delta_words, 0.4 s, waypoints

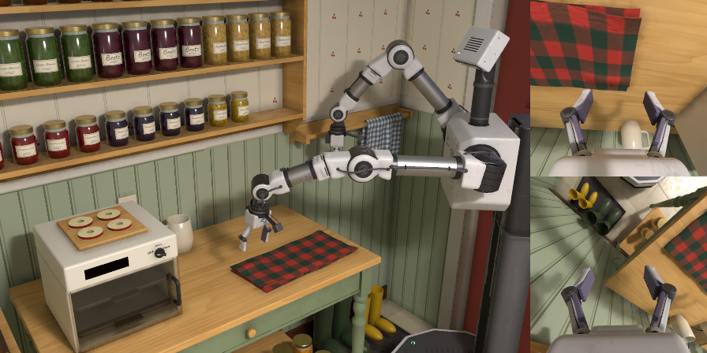R 279 741 2070, -1 100 2, -16 1 -99, 80. L -50 843 1584, -15 98 15, -75 -1 -66, 80. Camera 971, -1 36 93, 100 1 0

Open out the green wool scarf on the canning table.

R down 83 L left 1 down 90 away 1 tipaway 2 cw 2 tipleft 1
